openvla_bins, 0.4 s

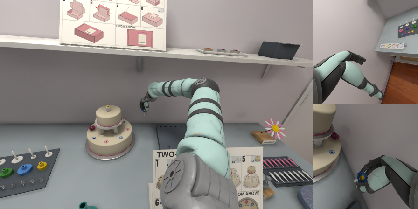R -76 34 830, -8 87 48, -53 -45 72, 30, tips 12 17 104, 20 59 105, 5 60 105. L -494 193 -205, -8 87 48, 91 27 -32, 81, tips 13 10 103, 18 -89 104, 3 -90 105. Base. Head -66 27. Camera 615, 8 -87 -48

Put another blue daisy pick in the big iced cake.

65 128 117 134 78 100 46 128 128 128 128 128 128 128 128 128 128 128 128 128 128 128 255 128 128 128 128 128 128 128 128 128 128 128 128 128 128
